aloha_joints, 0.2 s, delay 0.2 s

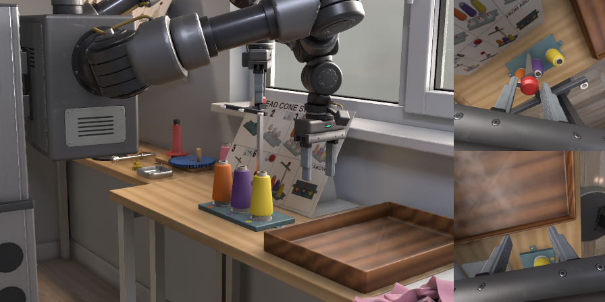R joints 111 31 -118 105 -69 13 -116, 521 -246 166, 0 0 -100, -99 -14 0, 60. L joints 124 -1 -115 82 -70 38 -47, 539 28 304, 0 0 -100, -62 -78 0, 38. Torso joints 689. Base. Camera -324 -1345 482, 48 86 -19, 87 -49 1
[2.173, -0.010, -2.004, 1.435, -1.216, 0.655, -0.813, 0.35, 1.942, 0.542, -2.061, 1.839, -1.208, 0.225, -2.017, 0.55, 0.689, 0.000, 0.000, 0.000]

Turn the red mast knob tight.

[2.168, -0.010, -1.994, 1.430, -1.232, 0.648, 0.097, 0.35, 1.942, 0.542, -2.061, 1.838, -1.208, 0.225, -2.017, 0.55, 0.689, 0.000, 0.000, 0.000]
